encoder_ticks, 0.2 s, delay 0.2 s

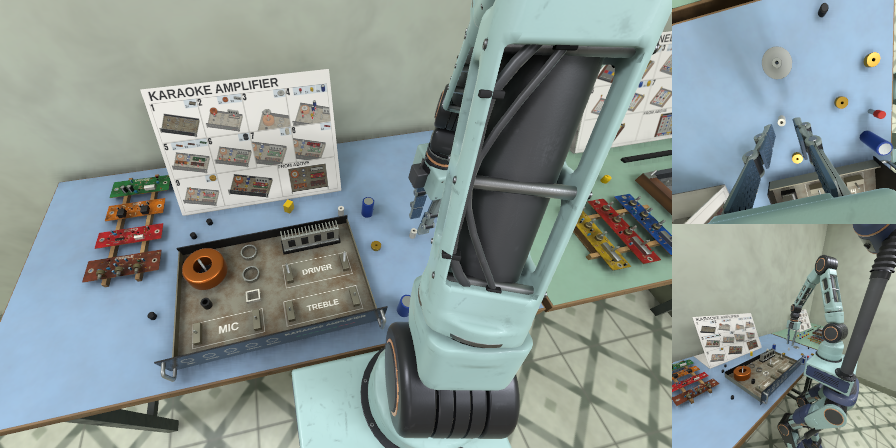R joints 12 19 -14 127 8 36 55, 369 -155 77, 0 1 -100, -100 -4 0, 35. Torso joints 318. Base. Camera -9 120 644, 58 -12 -81, -21 -98 0
2187,2260,1889,3489,2140,2455,2679,35,318,0,0,2048

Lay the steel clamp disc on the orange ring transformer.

2323,2342,1884,3418,2171,2445,2520,35,318,0,0,2048
